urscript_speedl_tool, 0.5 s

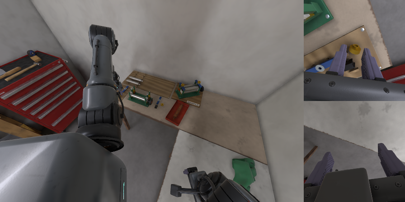R 154 512 -28, 0 100 0, 15 0 -99, 94. L -303 703 624, 0 100 0, -89 0 -46, 33. Base. Head 82 52. Camera 755, 0 79 61, 100 0 0

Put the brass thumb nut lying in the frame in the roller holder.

speedl(in_tool([0.000, 0.000, 0.000, 0.00, 0.00, 0.00]), a=5) # right
rq_move(0) # right
speedl(in_tool([0.000, 0.001, 0.000, 0.00, 0.00, -1.97]), a=5) # left
rq_move(150) # left
set_base([0.000, 0.000, 0.000])
set_head([0.00, 0.00])
